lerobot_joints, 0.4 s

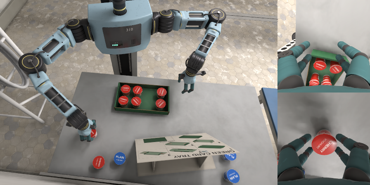R joints 94 47 -114 88 -87 69 55, 513 -255 904, 0 0 -100, -97 26 0, 56, tips 19 -36 131, 19 36 131, -19 36 131, -19 -36 131. L joints 98 91 -106 132 -95 85 42, 340 330 976, -1 -1 -100, 100 0 -1, 63, tips 19 40 131, 19 -40 131, -19 -40 131, -19 39 131. Torso joints 745. Base. Camera 799 -27 1799, -48 8 -87, 16 99 1
{"right_j1.pos": 93.8, "right_j2.pos": 46.6, "right_j3.pos": -114.3, "right_j4.pos": 88.3, "right_j5.pos": -86.6, "right_j6.pos": 68.6, "right_j7.pos": 55.4, "right_grip.pos": 50, "right_thumb_x.pos": 19.0, "right_thumb_y.pos": -36.1, "right_thumb_z.pos": 130.9, "right_index_x.pos": 18.6, "right_index_y.pos": 35.8, "right_index_z.pos": 130.9, "right_middle_x.pos": -18.6, "right_middle_y.pos": 35.7, "right_middle_z.pos": 130.9, "right_ring_x.pos": -18.6, "right_ring_y.pos": -35.6, "right_ring_z.pos": 130.9, "left_j1.pos": 98.1, "left_j2.pos": 90.9, "left_j3.pos": -105.5, "left_j4.pos": 132.2, "left_j5.pos": -94.7, "left_j6.pos": 84.6, "left_j7.pos": 41.6, "left_grip.pos": 57, "left_thumb_x.pos": 19.0, "left_thumb_y.pos": 39.8, "left_thumb_z.pos": 130.8, "left_index_x.pos": 18.6, "left_index_y.pos": -39.8, "left_index_z.pos": 131.1, "left_middle_x.pos": -18.6, "left_middle_y.pos": -39.6, "left_middle_z.pos": 131.2, "left_ring_x.pos": -18.6, "left_ring_y.pos": 39.4, "left_ring_z.pos": 131.3, "t1.pos": 745.0, "forward.pos": 0.0, "left.pos": 0.0, "turn_left.pos": 0.0}

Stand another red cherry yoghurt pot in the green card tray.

{"right_j1.pos": 93.4, "right_j2.pos": 46.5, "right_j3.pos": -114.4, "right_j4.pos": 88.3, "right_j5.pos": -86.9, "right_j6.pos": 68.1, "right_j7.pos": 55.5, "right_grip.pos": 40, "right_thumb_x.pos": 19.0, "right_thumb_y.pos": -30.6, "right_thumb_z.pos": 130.9, "right_index_x.pos": 18.6, "right_index_y.pos": 29.6, "right_index_z.pos": 131.0, "right_middle_x.pos": -18.6, "right_middle_y.pos": 29.7, "right_middle_z.pos": 131.0, "right_ring_x.pos": -18.6, "right_ring_y.pos": -29.6, "right_ring_z.pos": 130.9, "left_j1.pos": 98.1, "left_j2.pos": 90.9, "left_j3.pos": -105.5, "left_j4.pos": 132.2, "left_j5.pos": -94.7, "left_j6.pos": 84.6, "left_j7.pos": 41.6, "left_grip.pos": 57, "left_thumb_x.pos": 19.0, "left_thumb_y.pos": 40.0, "left_thumb_z.pos": 130.8, "left_index_x.pos": 18.6, "left_index_y.pos": -40.2, "left_index_z.pos": 131.2, "left_middle_x.pos": -18.6, "left_middle_y.pos": -40.0, "left_middle_z.pos": 131.2, "left_ring_x.pos": -18.6, "left_ring_y.pos": 39.8, "left_ring_z.pos": 131.3, "t1.pos": 745.0, "forward.pos": -0.1, "left.pos": 0.1, "turn_left.pos": 0.0}
